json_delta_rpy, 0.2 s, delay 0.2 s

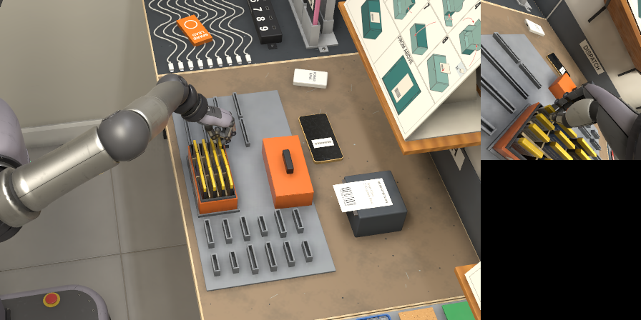R 540 102 90, 4 -5 -100, 100 -2 4, 2, tips 13 31 105, 20 45 106, 5 46 106, -9 34 48. Base. Camera 309 -1100 1433, 15 64 -76, 98 -20 3

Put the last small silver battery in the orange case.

{"arm": {"position": {"x": 0.0, "y": 0.0, "z": -1.0}, "grip": 0.00}}
